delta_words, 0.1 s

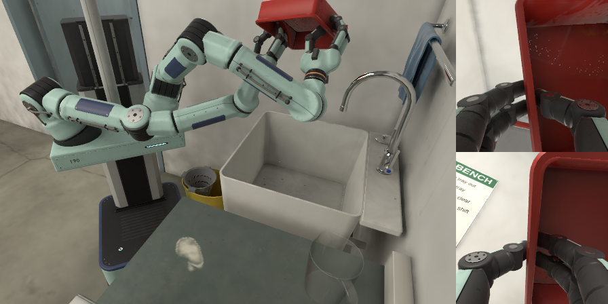R 162 220 1036, 39 -71 59, 71 -18 -68, 0, tips 0 -10 175, 15 11 178, -15 11 177. L 305 181 907, 31 -59 75, -78 29 55, 0, tips 0 10 175, 15 -12 177, -15 -12 177. Camera 713, 0 58 81, 100 0 0

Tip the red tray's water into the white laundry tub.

R left 3 up 9 away 2 tipaway 1 tipright 1 open 1t500518492i500485493m500484493 L left 3 up 7 near 2 tipaway 2 tipright 1t500483492i500515493m500512494
